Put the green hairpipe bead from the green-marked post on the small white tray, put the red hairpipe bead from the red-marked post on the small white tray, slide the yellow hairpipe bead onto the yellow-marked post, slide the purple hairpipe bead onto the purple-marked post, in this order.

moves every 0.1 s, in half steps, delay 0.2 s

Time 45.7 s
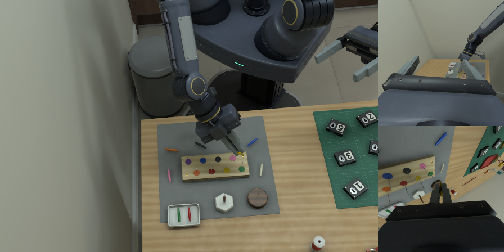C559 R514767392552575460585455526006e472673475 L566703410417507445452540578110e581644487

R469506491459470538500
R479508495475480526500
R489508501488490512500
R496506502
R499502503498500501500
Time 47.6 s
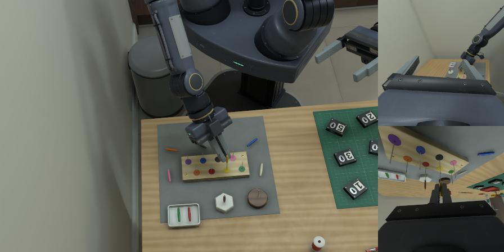C559 R505771389540573446580500560006e461675476 L566703410417507444451540578110e581644487

hold
hold
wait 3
R499506503
R501516502
R501526502
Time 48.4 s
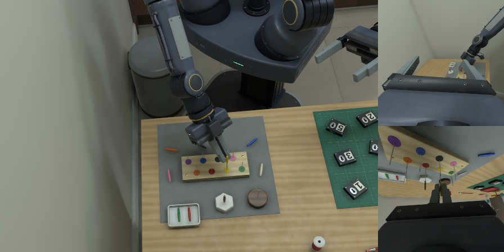C559 R505771389540573446580500560006e461675475 L566703410417507444451540578110e581644487

R501530502
R499532503
R499532503
R499522503
R499512503
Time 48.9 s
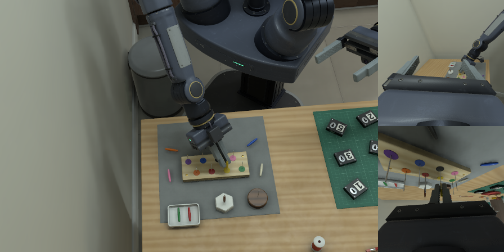C559 R505779389540574446580500560006e459680473 L566703410417507444451540578110e581644487

R499504503
hold
hold
R501498502500498500510
R501498502500498500507
R499498503500500500500
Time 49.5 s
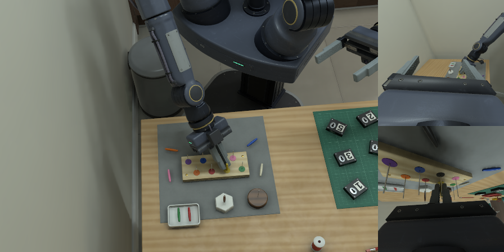C559 R505782389540573446580500560006e457683471 L566703410417507444451540578110e581644487

hold
hold
hold
hold
hold
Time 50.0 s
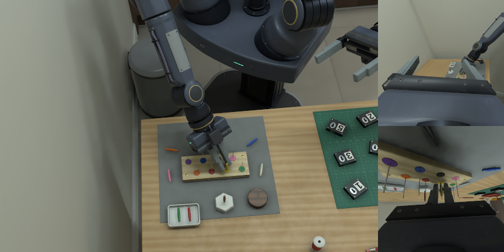C559 R505782389541574446580500560013e457683471 L566703410417507444451540578110e581644487

R501488502
R500474504503504496500
R499456512509516487500
R496442520517532476500e524448531
R495440529527548464500
R495444536534560456503
R494456538538566450500
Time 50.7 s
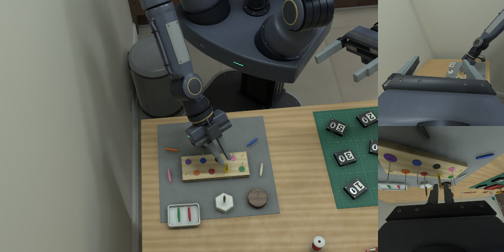C559 R505774391541573446586489550013e460676475 L566703410417507444451540578110e581644487

R494464538540568449500
R493478539541568448500
R495488540540568449500
R495496540540568449500
R493498539540566451500
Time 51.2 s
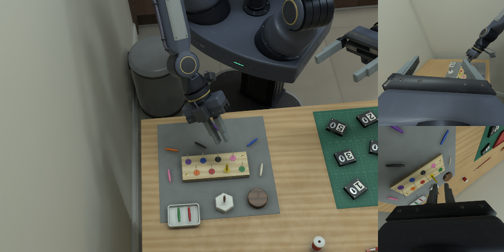C559 R503763400541573446582444487016e466664485 L566703410417507445451540578110e581644487

R493498539540566451500
R494498538539566452500
R494502538540568449500e504486518
R493506539540568449500
R494520538540566451500
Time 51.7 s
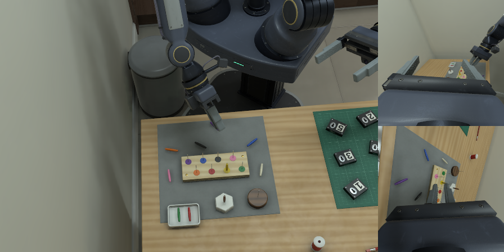C559 R502763410542573447525434429016e467660490 L566703410417507445451540578110e581644487

R493536539542568450500
R494552538540568451500
R494562538539566452500
R494560532531554460500
R495548525523540471500
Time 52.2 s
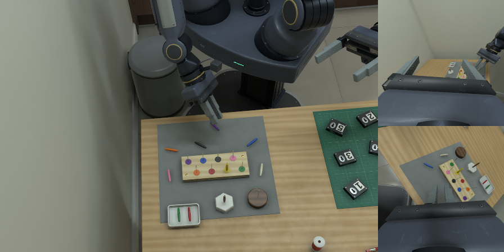C559 R500770420543573447451470418016e463661490 L566703410417507444451540578110e581644487

R498530514513524482500
R500516509507512492500
hold
R499500503
hold
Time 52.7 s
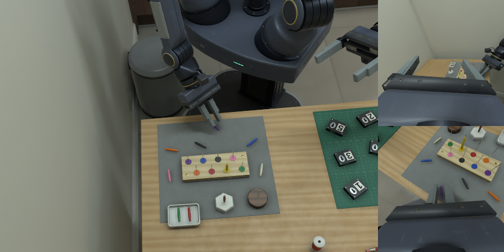C559 R500781425543573447423500436016e462667484 L566703410417507444451540578110e581644487

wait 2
R499506503500500500496
R499512503
R499520503
R499522503
R499518503
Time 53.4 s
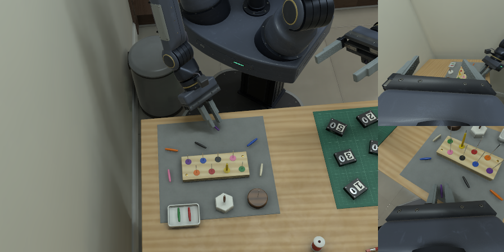C559 R500783425543573447423500437016e462667482 L566703410417507444451540578110e581644487

R499512503
hold
R501500502
hold
R499498503500498500497
R499498503
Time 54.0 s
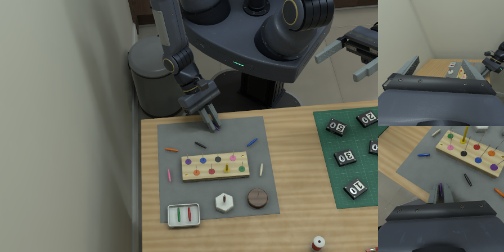C559 R500787425543573447423500436012e464670479 L566703410417507444451540578110e581644487

hold
hold
R501498502499500498497
hold
R499500503
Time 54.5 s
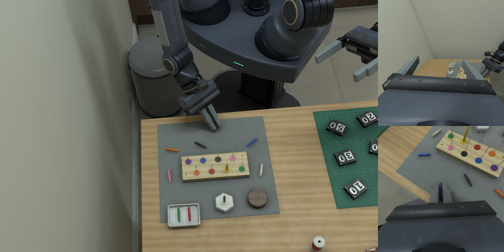C559 R499787425544573448423500436006e463670479 L566703410417507444451540578110e581644487

hold
R499500503500500500497
hold
hold
R498492501497498504506
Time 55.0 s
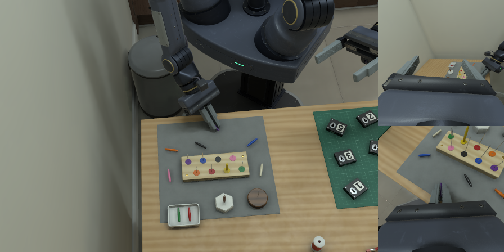C559 R500787425544573448423500436006e463671479 L566703410417507444451540578110e581644487

R496484497494494510500
R493476490484484521500
R487474482472472534500
R481474476464460549500
R477478471461454557500
R477478467462450563500
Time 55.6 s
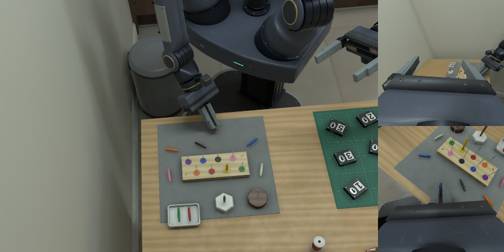C559 R498783423540573445433482428006e469667481 L566703410417507444451540578110e581644487

R474478466464448567500
R475478468469452569500
R476480469472452570500
R476480469476452572500
R475478468476450574500
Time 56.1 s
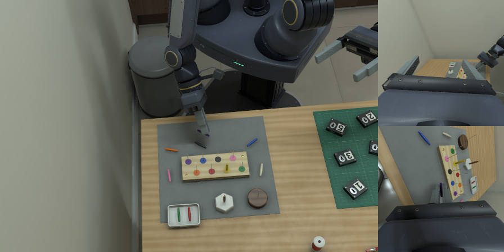C559 R492778414525573436493435424006e491665483 L566703410417507444451540578110e581644487

R475478468480452572500
R475480468484452575500
R475480468489454577500
R476480469493454577500
R477482471498458572500
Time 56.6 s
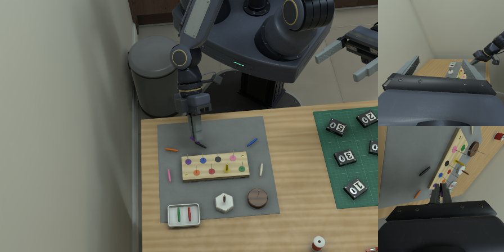C559 R485773405507571430565443450006e514671484 L566703410417507444451540578110e581644487

R478484473500460567500
R484492481500472549500
R490500489500482531500
R494504496501492515500
R497504499
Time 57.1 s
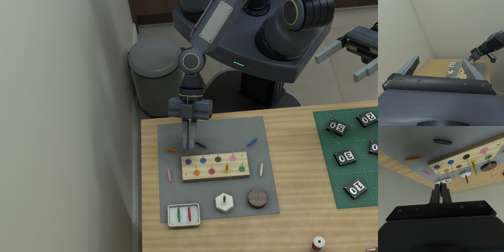C559 R480769398491569428598494482006e530683485 L566703410417507444451540578110e581644487

R499502503500500500500
R499500503
hold
hold
hold
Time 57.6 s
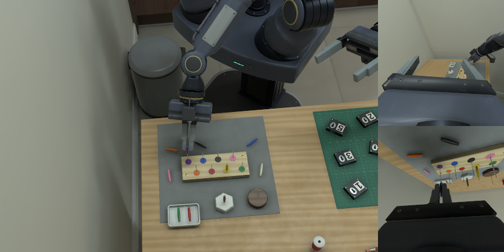C559 R479769397489568428599501485006e532686485 L566703410417507444451540578110e581644487

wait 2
R499500503
R498502501
R498504501
R499504503497500499500
R499502503
R499502503
R499502503
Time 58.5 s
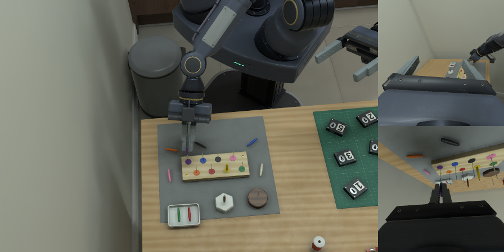C559 R479770397489568427599501485006e532687484 L566703410417507444451540578110e581644487

R499504503
hold
hold
hold
hold
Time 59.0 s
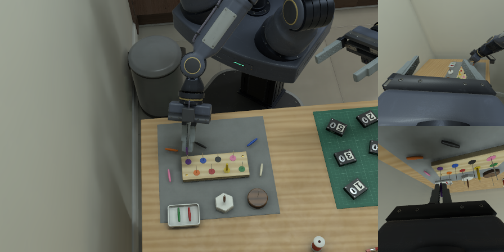C559 R479771397489567427599501485006e533689484 L566703410417507444451540578110e581644487

hold
R501506502
R501514502
R499526503
R498532501
R498534501501498502500
R499530503
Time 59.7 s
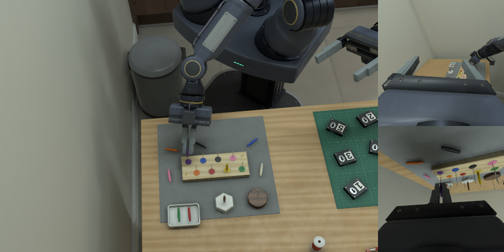C559 R479775397489568427599500485006e534691483 L566703410417507444451540578110e581644487

R499522503
R501514502
hold
R499500503
hold
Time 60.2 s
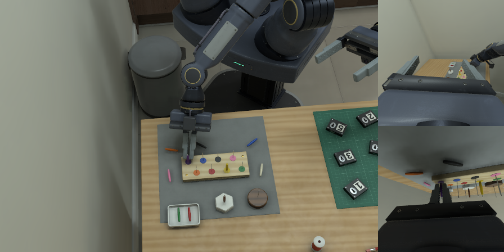C559 R479782397489568427599501486006e536698481 L566703410417507444451540578110e581644487

hold
R498498501500500500510
R499498503500500500507
hold
R501498502
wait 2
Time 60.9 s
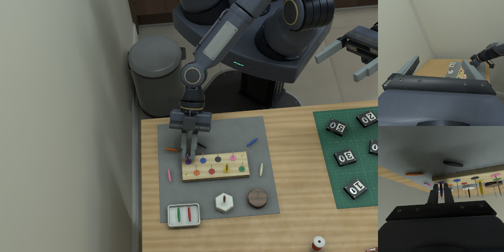C559 R479782397489568427599501486013e536698481 L566703410417507444451540578110e581644487

hold
R499490503
R498478501
R498458501
R499444503500500500513
R500434509
R500428513500500500540
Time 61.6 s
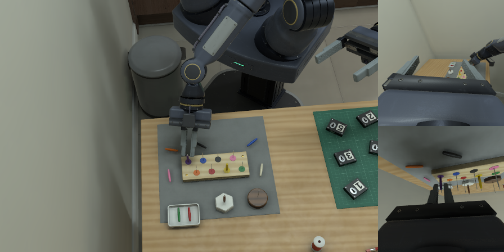C559 R479776397489568427599501486013e535694482 L566703410417507444451540578110e581644487

R503428523500500500540
R504428531500500500540
R504434536500500500540
R503436534500502500540
R503456525500500500531
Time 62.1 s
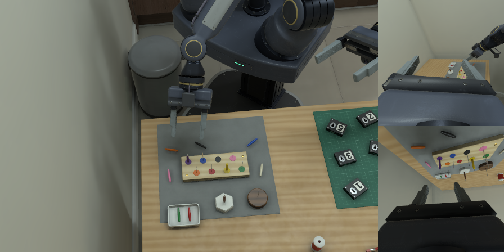C559 R480758402489568427599501486072e531677491 L566703410417507445451540578110e581644487

R502472517
R500486509
hold
hold
hold
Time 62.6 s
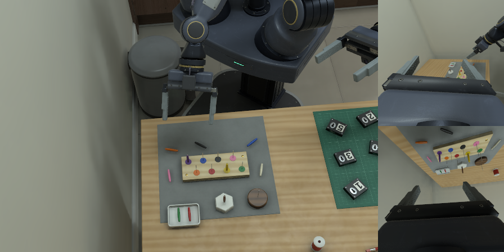C559 R481749407489568427599501486110e528667501 L566703410417507444451540578110e581644487

hold
hold
R499498503
hold
hold
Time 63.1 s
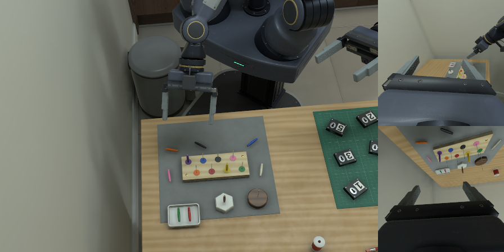C559 R481749407489568427599501486110e528667501 L566703410417507444451540578110e581644487

hold
hold
hold
hold
hold
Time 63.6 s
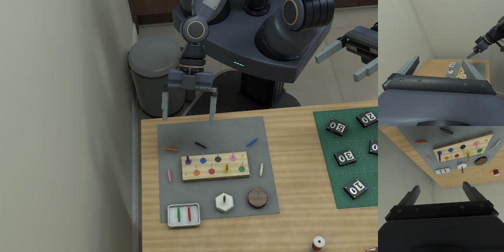C559 R481749407489568427599501486110e528667501 L566703410417507444451540578110e581644487

done
